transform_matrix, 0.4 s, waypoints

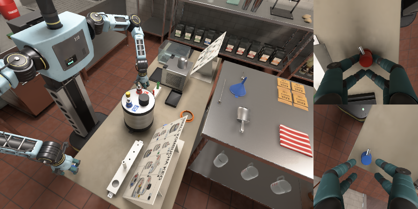R 334 -429 840, 0 0 -100, 88 48 0, 42, tips 19 -29 131, 19 29 131, -19 29 131, -19 -29 131. L 365 280 806, 0 1 -100, -98 18 0, 21, tips 19 19 130, 19 -18 131, -19 -7 126, -19 6 126. Base. Camera 780 -489 1682, -22 59 -78, 90 42 7
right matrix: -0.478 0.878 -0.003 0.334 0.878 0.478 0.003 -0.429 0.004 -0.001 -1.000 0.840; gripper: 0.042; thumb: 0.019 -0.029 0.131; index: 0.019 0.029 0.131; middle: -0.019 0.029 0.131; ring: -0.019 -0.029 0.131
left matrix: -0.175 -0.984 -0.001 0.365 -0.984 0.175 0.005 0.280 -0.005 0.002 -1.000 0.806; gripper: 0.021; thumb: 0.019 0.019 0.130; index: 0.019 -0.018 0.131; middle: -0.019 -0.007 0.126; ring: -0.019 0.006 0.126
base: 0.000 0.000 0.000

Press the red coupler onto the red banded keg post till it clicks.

right matrix: -0.478 0.878 -0.003 0.334 0.878 0.478 0.004 -0.429 0.005 -0.001 -1.000 0.840; gripper: 0.043; thumb: 0.019 -0.029 0.130; middle: -0.019 0.027 0.131
left matrix: -0.184 -0.983 0.000 0.366 -0.983 0.184 -0.004 0.279 0.004 0.000 -1.000 0.820; gripper: 0.006; thumb: 0.019 0.001 0.123; index: 0.019 0.010 0.118; middle: -0.019 0.005 0.119; ring: -0.019 -0.006 0.119
base: 0.001 0.000 0.000
